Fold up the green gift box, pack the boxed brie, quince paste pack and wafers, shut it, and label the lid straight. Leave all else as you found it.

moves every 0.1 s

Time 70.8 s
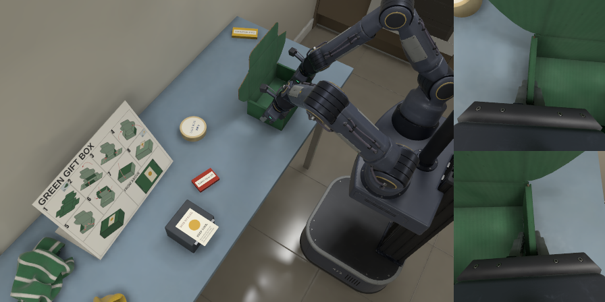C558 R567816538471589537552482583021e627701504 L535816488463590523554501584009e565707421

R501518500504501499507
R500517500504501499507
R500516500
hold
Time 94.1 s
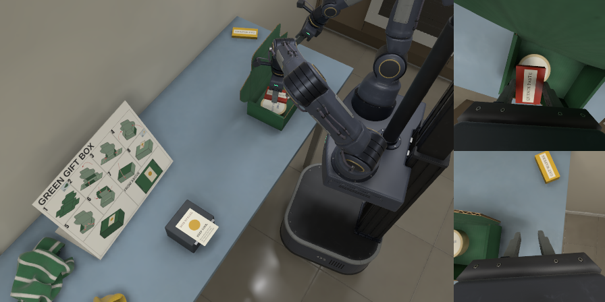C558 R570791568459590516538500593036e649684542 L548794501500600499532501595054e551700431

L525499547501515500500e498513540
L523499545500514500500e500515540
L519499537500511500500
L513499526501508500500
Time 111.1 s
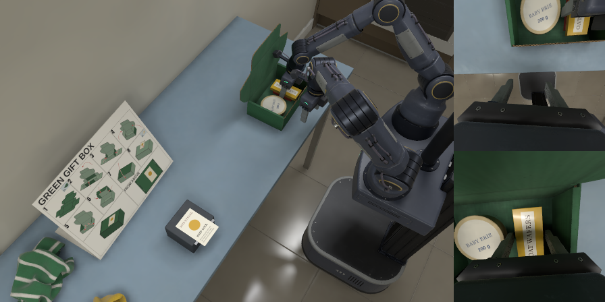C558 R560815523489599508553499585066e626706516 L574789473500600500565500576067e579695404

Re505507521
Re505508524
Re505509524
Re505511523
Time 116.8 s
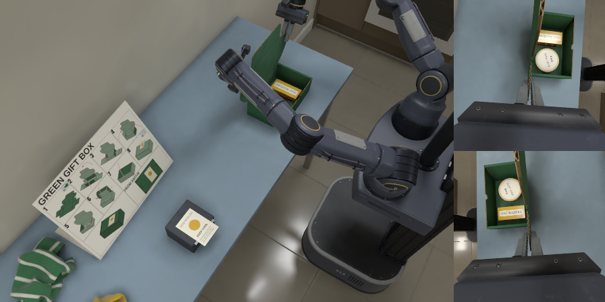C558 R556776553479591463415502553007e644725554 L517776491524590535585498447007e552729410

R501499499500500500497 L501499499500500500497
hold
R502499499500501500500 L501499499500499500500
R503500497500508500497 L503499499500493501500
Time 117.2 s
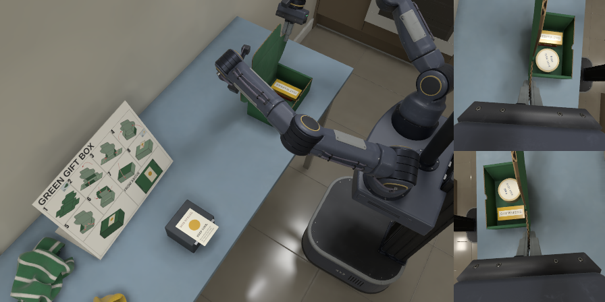C558 R556776553479591464416502555002e644725554 L517776491524591535586498448003e552729410

R505500495500515500500e517492504 L506499498500486501497e502493484
R506500494500518500500 L508499497500482500500
R506500494500518500500 L508499497499481500500
R505500494500518500500 L508500498499482500500
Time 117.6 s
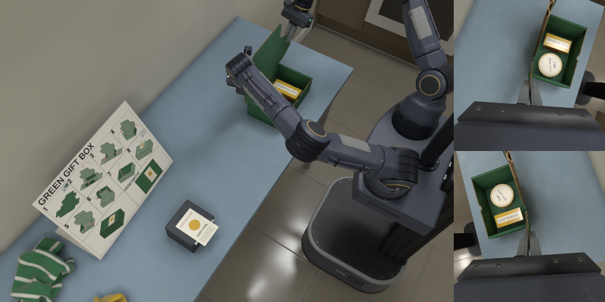C558 R558776551470591471433501574002e652719555 L519776490513591540596498472002e555724402

R505500494500519500500 L508500498500482500500
R504500494500519500500 L508500499500481500500
R504500493500519500500 L509500499500481500500
R504500493500519500500 L509500499500481500500
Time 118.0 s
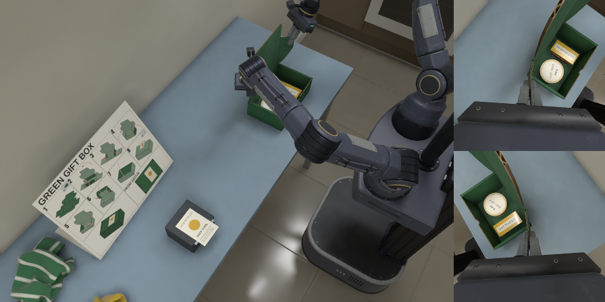C558 R559776549463590479453501588002e658712552 L521776489503591542600499496002e559717396

R504500493501518500500 L509500500500482500500
R503500493501518500500 L508500500499482500500
R502499493500519500500 L508499501499482500500
R502499493500518499500 L508499502499482500500
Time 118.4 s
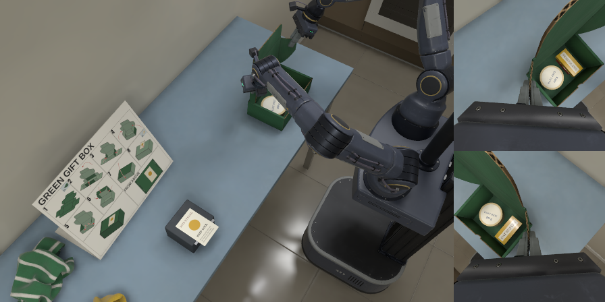C558 R560776547458590491478500598002e661705546 L524776489491590542597500523002e565709396

R501499494500518499500 L507500502499482500500
R502500493500519500500 L508500502500482500500e509489507
R502500493500518500500 L508500502500482500500
R501500493500518501500 L508500503500482500500
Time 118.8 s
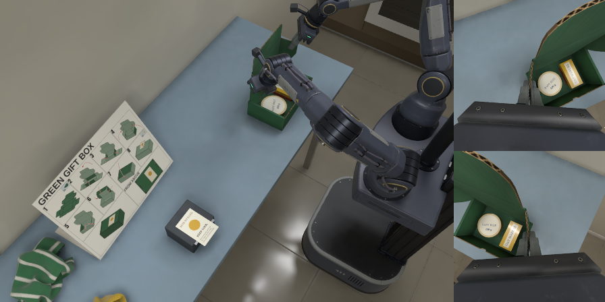C558 R561776544457590504508500600002e661699540 L527776490478590537586500551002e570704398

R501500493501518501500 L508500503501482501500
R501500493501518502500 L508500503501482501500
R501500492501519502500 L508501503501482501500
R502501492501518503500 L508501503502483502500
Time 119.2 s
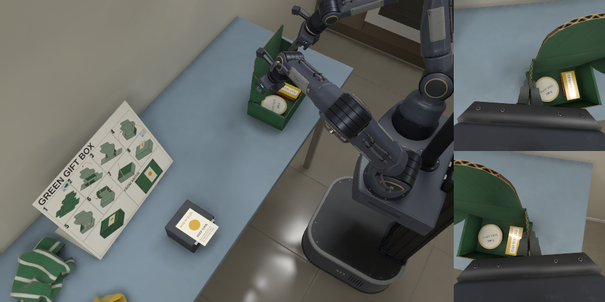C558 R561776541457589515531499595002e659695532 L530776492468589532572501570002e575698403

R502502492501518505500e496493486 L509502502504483503500
R503502492502517506500 L509502502504483504500
R503503492502516506500 L509503501505484505500
R505505492504514509500 L510505499507486507500
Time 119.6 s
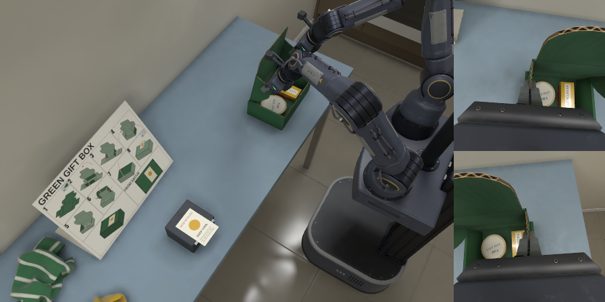C558 R562778537454583530556501583002e657691525 L533777493453584528550499586002e581694408

R508507491506510512500 L512507496509490510500
R511508492507506514500 L512509494509494512500
R512509493508502514500 L511510492509498513500
R511510495509499513500 L510511491508501514500
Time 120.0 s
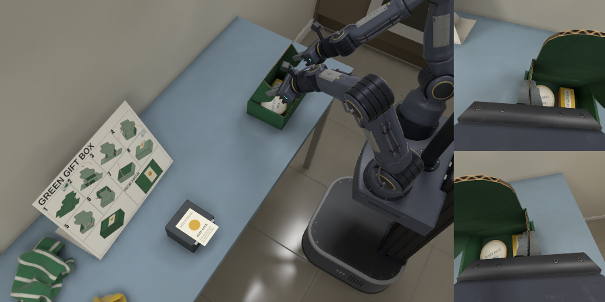C558 R565781534440568542560504580002e657687517 L538781491436569535546497589002e587690411

R511510496510497511500 L508511491506503514500
R508507497507497508500 L506508494505503510500
R504503498
R501500499500500501500 L502502498
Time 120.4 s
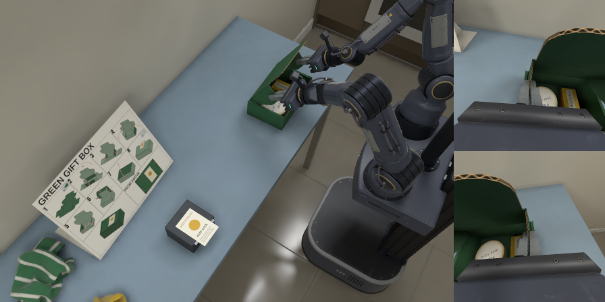C558 R568784533432559545557503582002e655688517 L540783489430559541550498587002e586691412

hold
L501501499
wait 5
R501499499500500500520
hold
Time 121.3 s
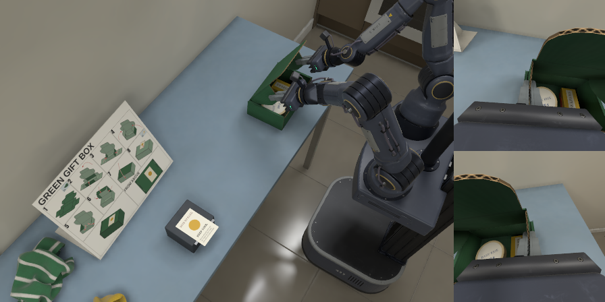C558 R568784533432558545557503582002e655688517 L540784489430558541549497587002e586691412

hold
hold
hold
hold
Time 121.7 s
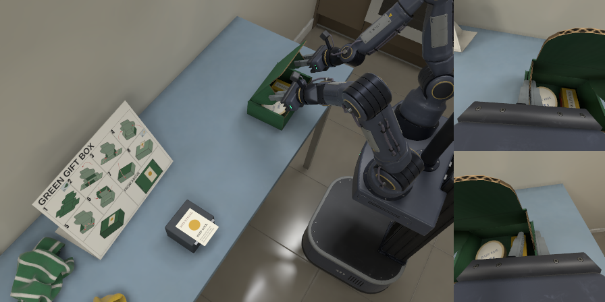C558 R568784533432558545557503582022e655688517 L540784489430558541549497587002e586691412

R503497498500500500503
R512488493
R521479488501498499500
R524472486505491494500
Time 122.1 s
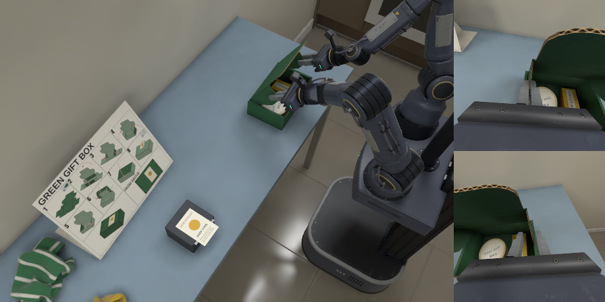C558 R572779531432559544556502583025e662686516 L540784489430558541549497587002e586691412

R522469487509485489503
R517470490511482487500
R514474492511481486500
R512475493511481486500
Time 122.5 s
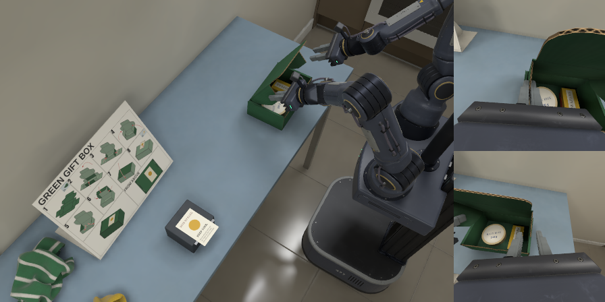C558 R580768526433565537533482593028e681682514 L540784489430558541549497587002e586691412

R511475492511481486500
R510475491512480486500
R506475489513478485500
R502475487514476483500
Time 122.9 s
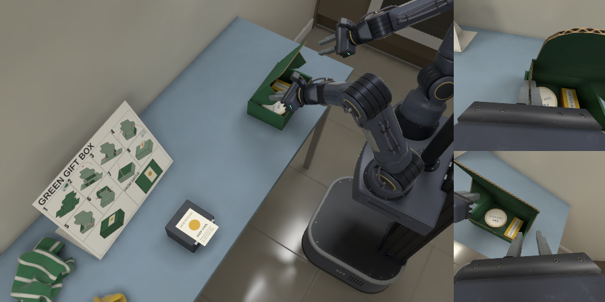C558 R583758523436571530505465593028e691683514 L540784489430558541549497587002e586691412

R493477484515474482500
R483479481515473481500
R474484479515474482500
R467487477515474482500
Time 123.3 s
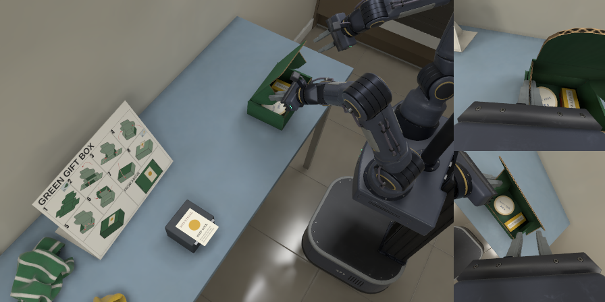C558 R577748516448582524456450575028e683682514 L540784489430558541549497587002e586691412

R465492479514476483500
R464495481514477484500
R471507490510484489500
R479520501
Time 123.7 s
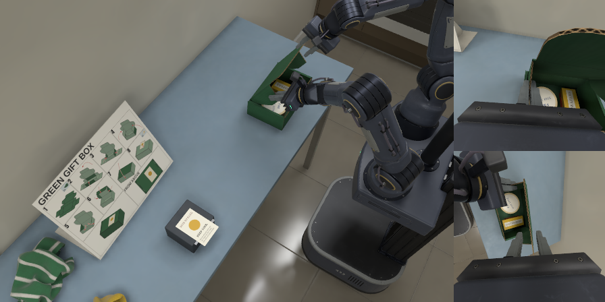C558 R563747508459588525426452547028e662684512 L540784489430558541549497587002e586691412

R486526508
R489525508500500501492
R493516505
R498507502
